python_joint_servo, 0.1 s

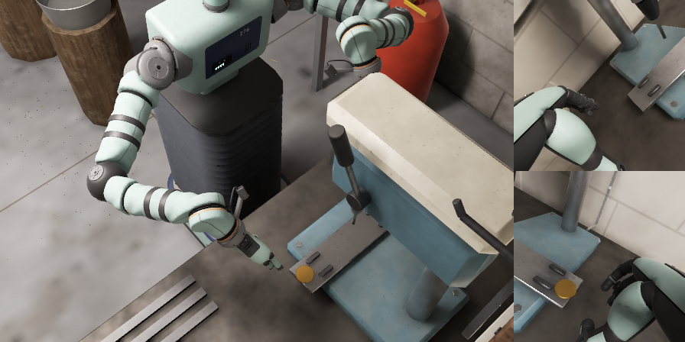R joints 58 69 -28 90 102 -78 56, 608 -300 148, -2 38 -93, 100 1 -1, 26, tips 13 13 93, 13 66 93, 5 37 62. L joints 85 43 -37 108 111 -143 120, 528 96 236, 0 0 -100, -100 0 0, 81, tips 13 10 103, 18 -89 104, 3 -90 105. Torso joints 210. Camera 1024 -631 1292, -44 33 -83, 64 77 -3
right.servo_j([1.014, 1.199, -0.487, 1.567, 1.779, -1.368, 0.985])
right.gripper.move(0.026)
right.move_thumb(0.013, 0.013, 0.093)
right.move_index(0.013, 0.066, 0.093)
right.move_middle(0.005, 0.037, 0.062)
left.servo_j([1.483, 0.747, -0.639, 1.882, 1.939, -2.490, 2.088])
left.gripper.move(0.081)
left.move_thumb(0.013, 0.010, 0.103)
left.move_index(0.018, -0.089, 0.104)
left.move_middle(0.003, -0.090, 0.105)
torso.move(0.210)

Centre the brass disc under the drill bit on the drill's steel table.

right.servo_j([1.008, 1.069, -0.488, 1.413, 1.729, -1.271, 0.868])
right.gripper.move(0.024)
right.move_thumb(0.013, 0.011, 0.092)
right.move_index(0.013, 0.068, 0.093)
right.move_middle(0.005, 0.037, 0.063)
left.servo_j([1.484, 0.748, -0.640, 1.883, 1.941, -2.490, 2.089])
